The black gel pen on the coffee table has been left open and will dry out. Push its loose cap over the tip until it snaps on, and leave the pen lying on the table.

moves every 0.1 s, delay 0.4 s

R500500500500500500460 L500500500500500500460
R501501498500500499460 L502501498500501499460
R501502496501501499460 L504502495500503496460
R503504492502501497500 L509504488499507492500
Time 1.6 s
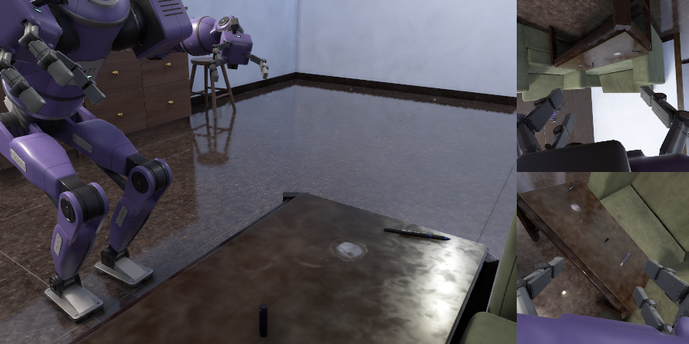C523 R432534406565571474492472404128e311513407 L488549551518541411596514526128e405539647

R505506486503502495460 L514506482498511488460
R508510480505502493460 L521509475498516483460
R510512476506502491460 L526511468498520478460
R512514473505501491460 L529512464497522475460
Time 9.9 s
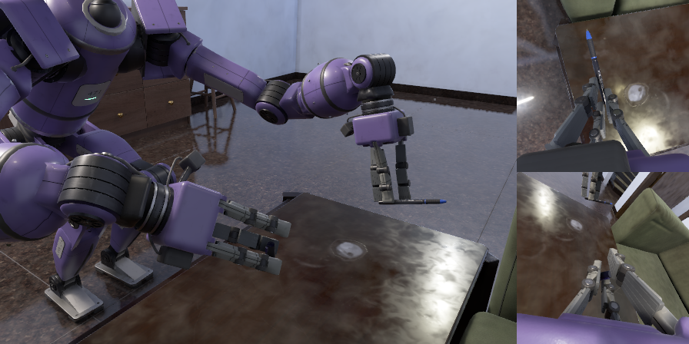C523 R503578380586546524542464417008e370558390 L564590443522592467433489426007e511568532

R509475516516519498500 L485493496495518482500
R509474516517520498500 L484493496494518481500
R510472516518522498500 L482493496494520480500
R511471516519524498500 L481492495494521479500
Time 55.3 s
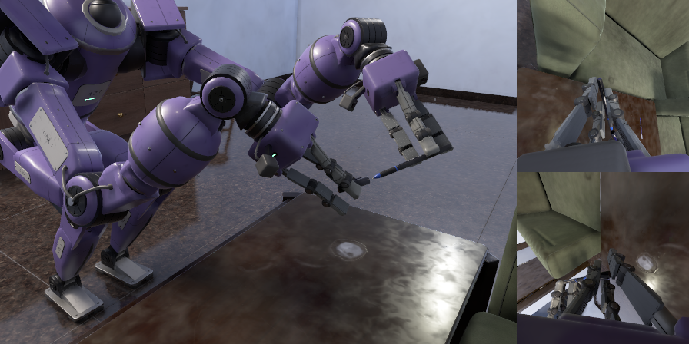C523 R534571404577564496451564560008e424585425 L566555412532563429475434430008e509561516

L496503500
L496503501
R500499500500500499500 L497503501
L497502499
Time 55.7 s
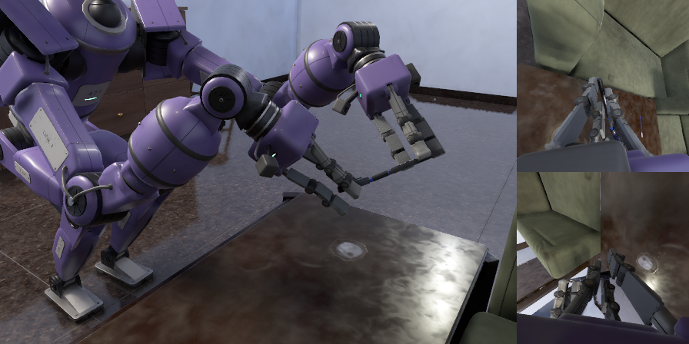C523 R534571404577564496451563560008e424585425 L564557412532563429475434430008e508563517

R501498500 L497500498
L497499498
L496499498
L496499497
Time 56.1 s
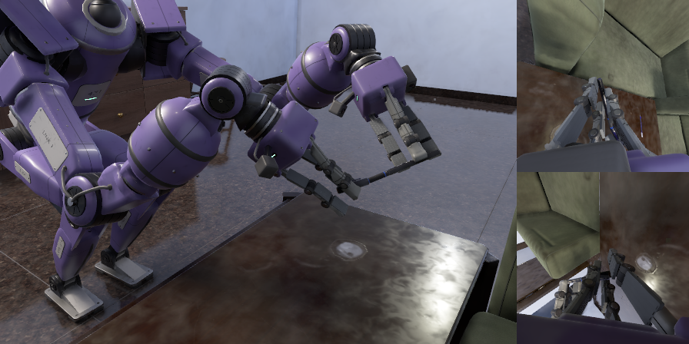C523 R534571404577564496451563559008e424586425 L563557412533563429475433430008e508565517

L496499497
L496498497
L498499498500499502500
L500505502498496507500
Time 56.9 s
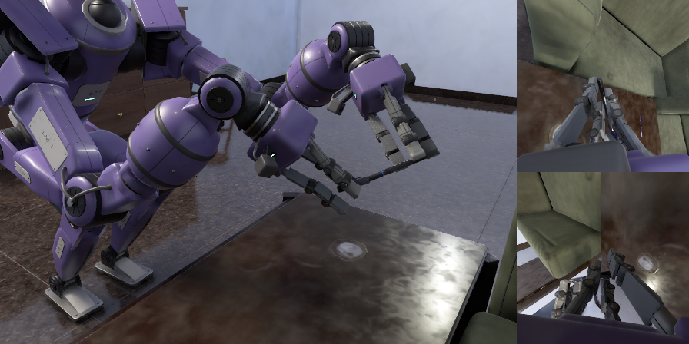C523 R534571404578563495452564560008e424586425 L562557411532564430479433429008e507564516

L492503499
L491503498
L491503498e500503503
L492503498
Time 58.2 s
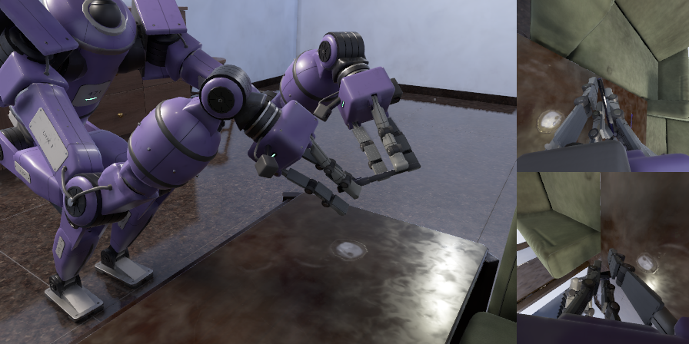C523 R534571404577563496451564560008e424586425 L556562412529564429491428431008e505569518

L485505496
L483505495
L481506495
L481506494
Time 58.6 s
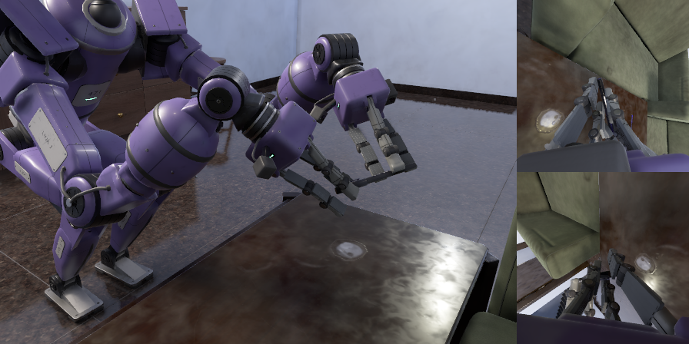C523 R533572404577564496450563559008e423586425 L554562412532564430491428431008e504571518

L482506494
hold
hold
hold
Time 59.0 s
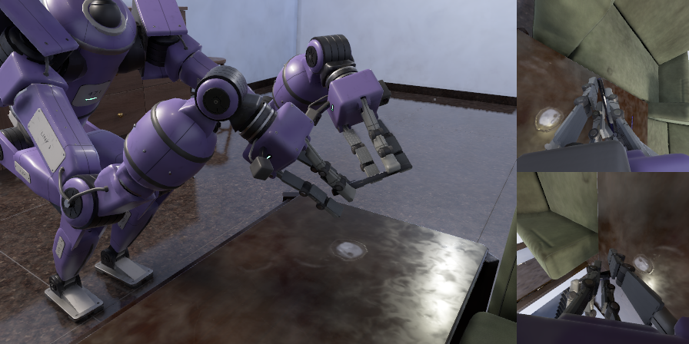C523 R532572403576565496450563559008e423586425 L552563412534563430492428431008e504573519

L492503495
L500501497
L507499499
L510498500
L508498500
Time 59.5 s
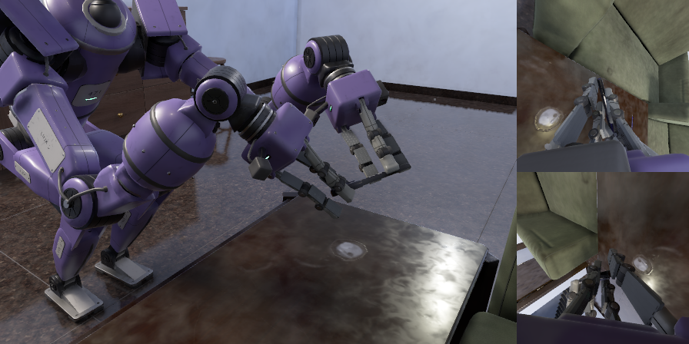C523 R532572403576565496450563559008e423586425 L552563412533563430492428431008e504573518

L506499501
L505499500
hold
R498500500500499500500
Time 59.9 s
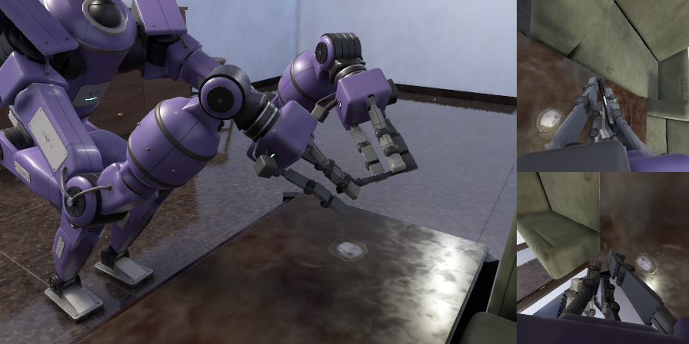C523 R534571404577563495451564560008e424586425 L555562412528565429491428431008e505570518

L503499501
hold
R498501500
hold
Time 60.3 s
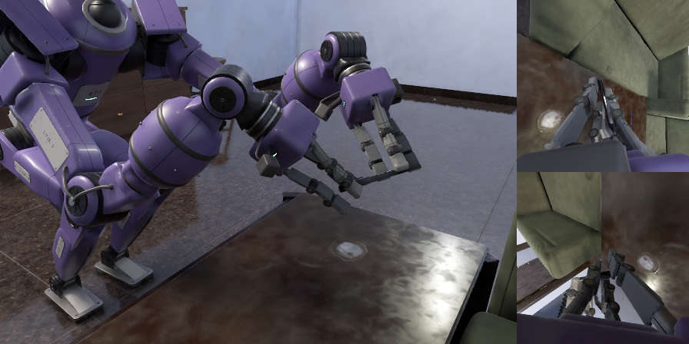C523 R535571404577563495452564560008e425585425 L556562412528565429491428431008e505569518

hold
R500500500500500500500
hold
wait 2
R500500500
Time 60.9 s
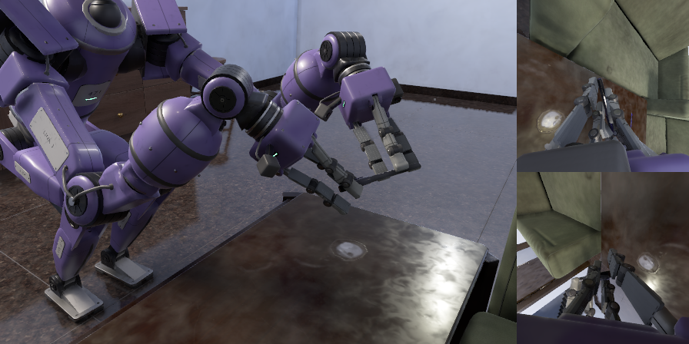C523 R535571404577563496451564560008e425585426 L556562412528565429491428431008e505569518

hold
hold
hold
hold
R499500500500500500527
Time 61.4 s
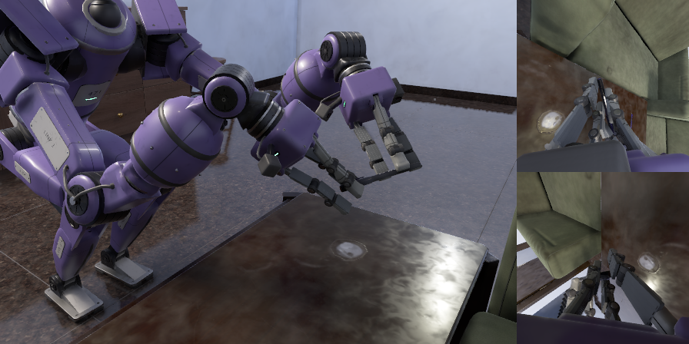C523 R535571404577563495452563560008e425585426 L556562412529564429491428431008e505569518

hold
hold
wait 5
R497499500 L503499501
R492496500500499500500 L509498502
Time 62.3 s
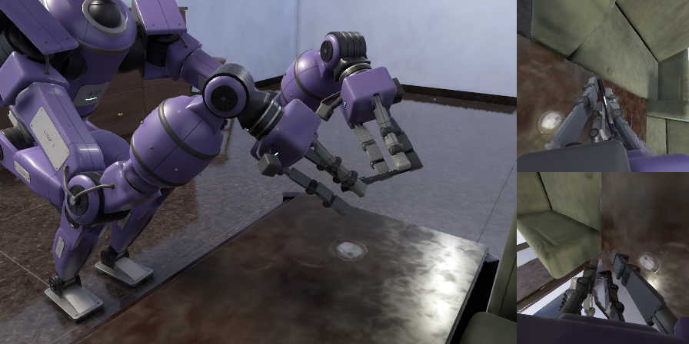C523 R535571404577563495451564560035e425585426 L557562412529564429491428431008e505569518

R485491500 L515496504502503498500
R478484501 L520496507505508494500
R470481501 L517500510509515489500
R462481500 L508505512512521485500
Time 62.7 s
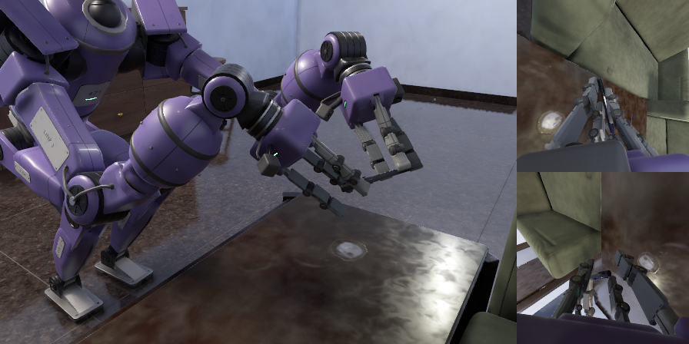C523 R533570404577563496451564560035e424585425 L558562413529564429491428431008e506568518

R455487498e473505484 L500508512515524482500
R452495498e463506481 L498510513516525481500
R452502498e461510486 L498510512516527481500
R452505497 L499511513516528482500
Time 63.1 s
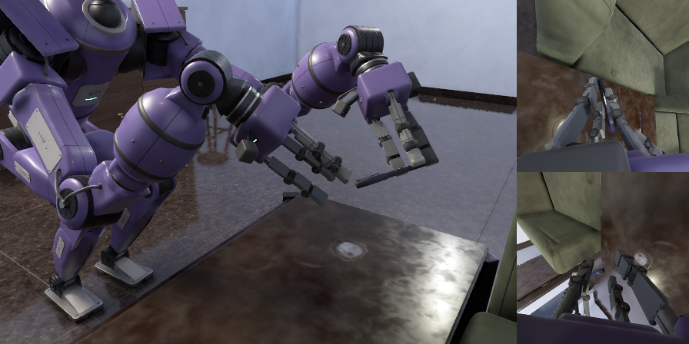C523 R523564405577563496451564560035e419587422 L565561416525568431471437427008e510562520

R455506497 L499511513515528482500
R460505497 L499511513515529483500
R470503498 L499511514515530485500
R480502498e481502496 L499512514514530486500
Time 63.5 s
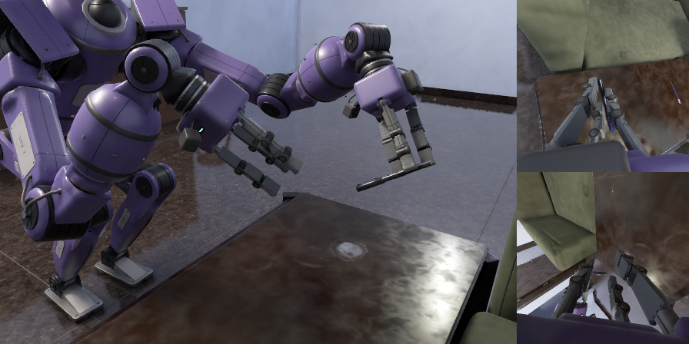C523 R502562404578563496451564559035e403591416 L564566421521577439430469436008e514557524

R489502500e486499495 L500513513514531486500
Re493499497 L500513513514532487500
R500500500 L500513513513532489500
L500514513513532490500
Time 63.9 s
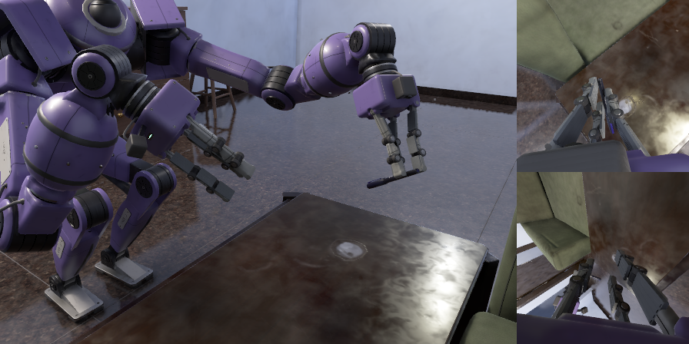C523 R486563403578563496451564559035e392594415 L564571428516585450403504476008e516552526

L500513512512533490500
L501514511512534491500
R500500500 L502515511511534493500
L502515510510534494500
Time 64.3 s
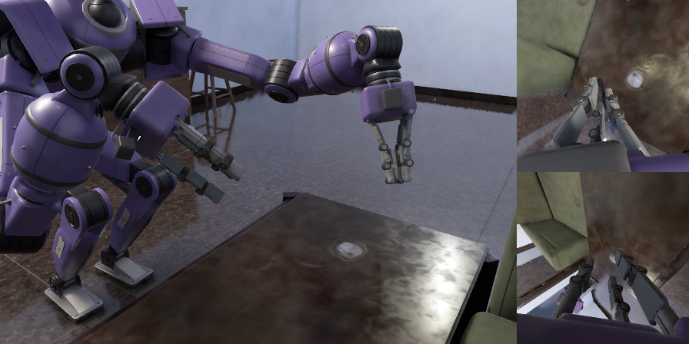C523 R485563403577563496451564560035e390594414 L564577433511591460404520519008e517548526

L502515509510535494500
L502515508510536495500
L502516508509535497500
L503516509509535497500
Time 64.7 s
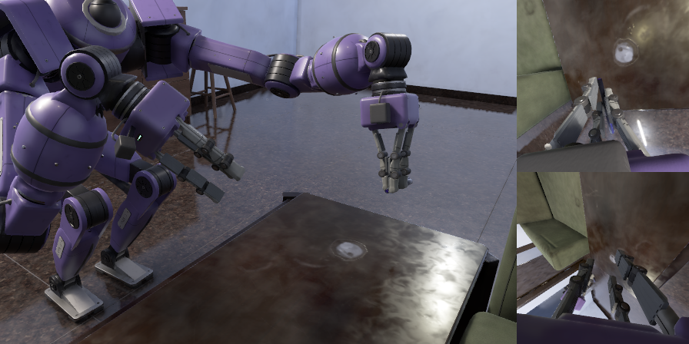C523 R485564403577563496451564560035e390594414 L564584438505596474434523572008e517545523

L503516508509535497500
L503516507509535497500
L503522507508530497500
L503529506506523498500
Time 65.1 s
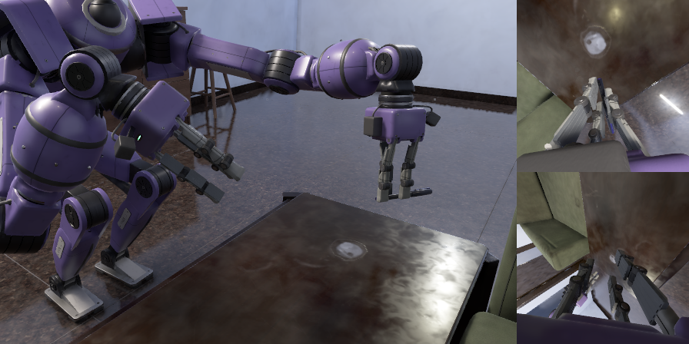C523 R485564403577563496451564560035e390594414 L565590442500599485475515596008e515542517

L501531504504514499500
L500525501
L501517500500501499500
L501511499
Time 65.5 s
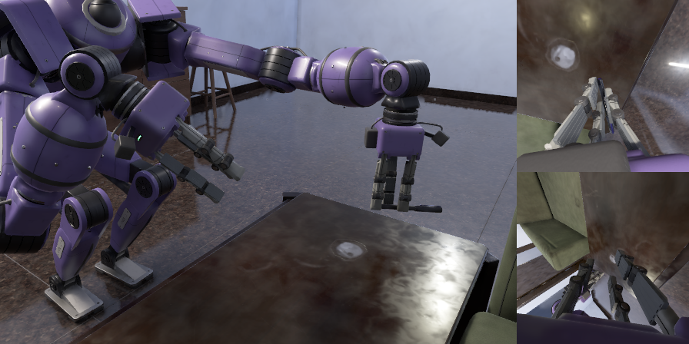C523 R485563403577563496451564560035e390594414 L567599445500600498522502597008e512541510

L500506499
hold
hold
L500500500500500500517
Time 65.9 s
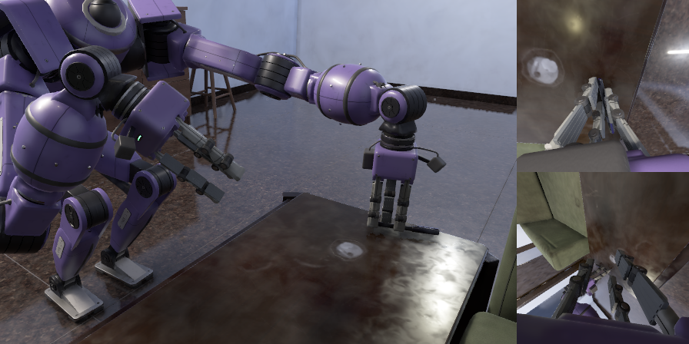C523 R485563403577563496451564560035e390594414 L567608445500600500531500595008e510544508

hold
hold
hold
hold
hold
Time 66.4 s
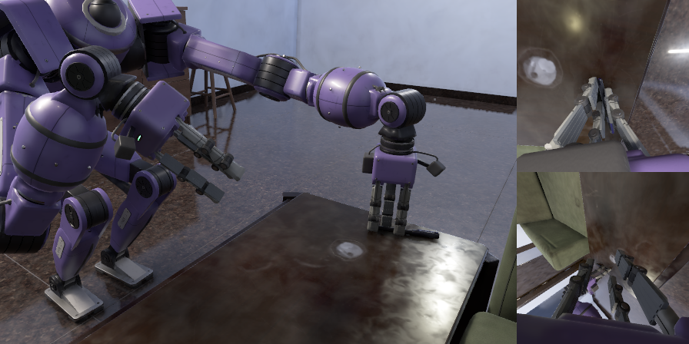C523 R485564403577563496451564560035e390594414 L567609445501600500531500595008e510545508

hold
L500495500
L499488501
L497477502498500498500
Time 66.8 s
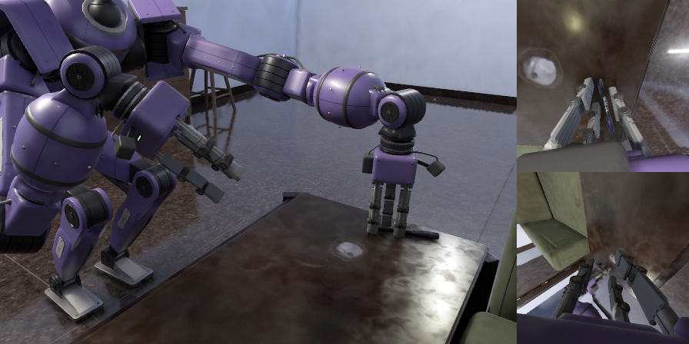C523 R485564403577563496451564560035e390594414 L567609445501600500531500595026e510545508

L495469504496500495500e518500538
L492470508494500492500
L487475511492500490500
L485477513490500489500
L483474515488500486500
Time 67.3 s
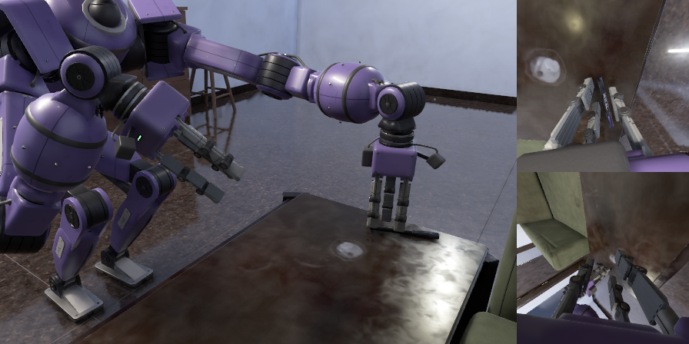C523 R485564403577563496451564560035e390594414 L566602446503600498531501595026e515544517

L480471516486500483500
L479471517486500483500
L480473516487500485500
L483478513489500487500
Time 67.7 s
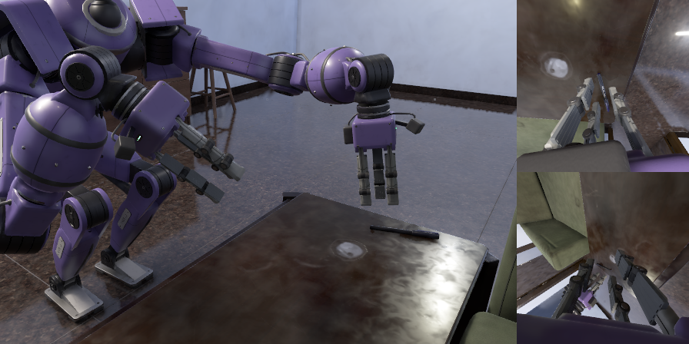C523 R485564403577563496451564560035e390594414 L560589451523596482532510594026e521548541

L487483510491501490500
L492489506494501494500
L495493503497500496500
L498497501
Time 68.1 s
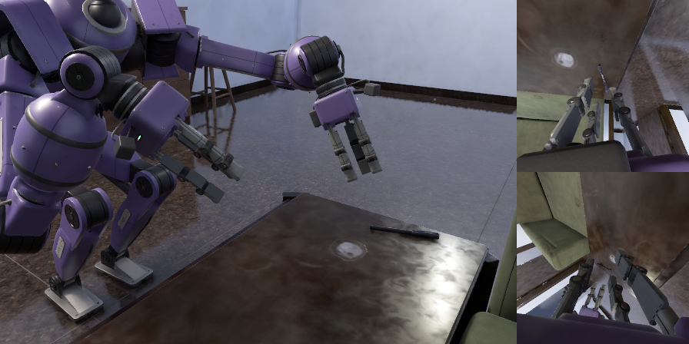C523 R485564403577563496451564560035e390594414 L552579457543584466535519592026e521547562

hold
hold
L500500500
hold
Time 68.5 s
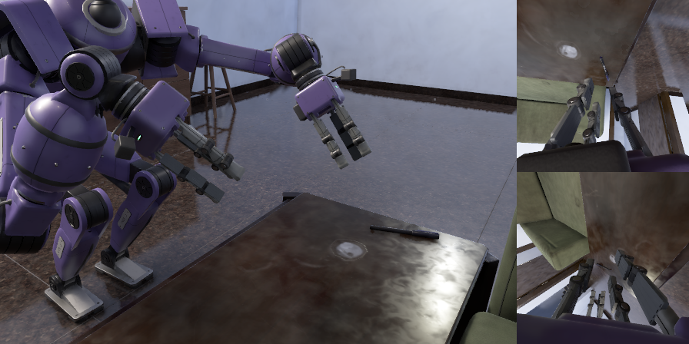C523 R485564403577563496451564560035e390594414 L548574460551576460537523590026e520547567

hold
hold
hold
hold
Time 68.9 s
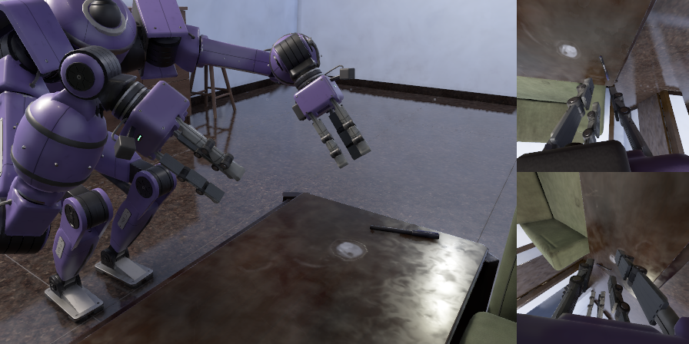C523 R485564403577563496451564560035e390594414 L548574460550576460537523590026e520547567

hold
hold
hold
hold
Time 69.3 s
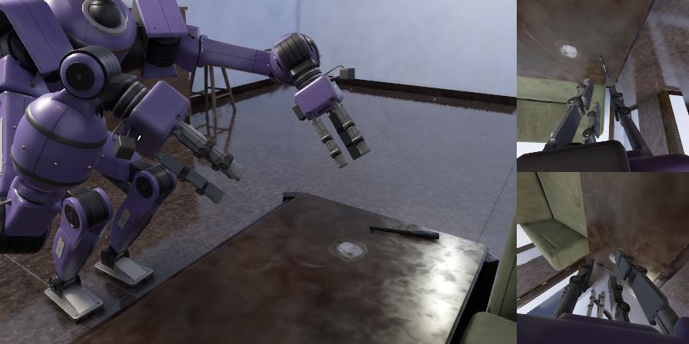C523 R485564403577563496451564560035e390594414 L548574460550576460537523590026e520547567

hold
hold
hold
hold
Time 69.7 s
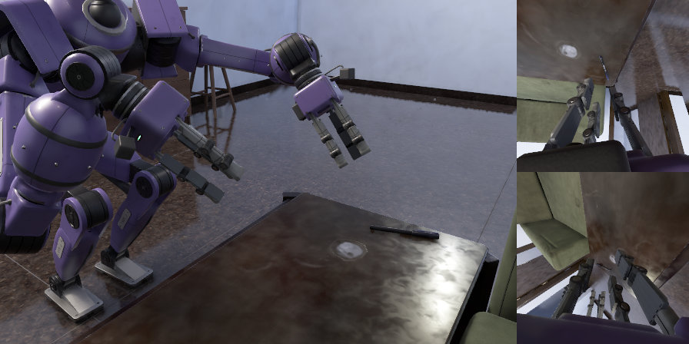C523 R485564403577563496451564560035e390594414 L548574460550576460537523590026e520547567

done
